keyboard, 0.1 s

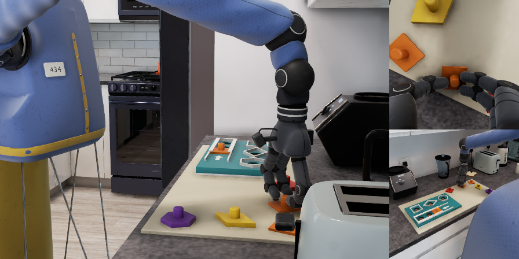R 194 348 983, -1 100 5, -30 -5 95, 21, tips 0 -22 158, 15 21 160, -15 21 160. Camera 370, 0 19 98, 100 0 0

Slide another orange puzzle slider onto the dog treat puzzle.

> x9 thumb 0 2 0 index 0 -3 0 middle 0 -3 0
